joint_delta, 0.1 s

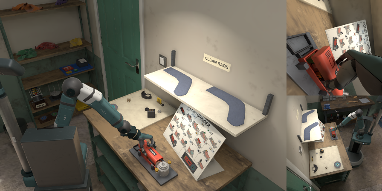R joints 90 12 133 -11 -40, 51 -485 86, -39 -26 -89, 52 -86 2, 35, tips 14 12 124, 15 80 125, 6 45 63. Torso joints 577. Base. Camera -986 -396 1139, 84 -5 -54, -7 -100 -2

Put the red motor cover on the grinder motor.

R499504502494501485t501516498i501483498m500500500 B500500500
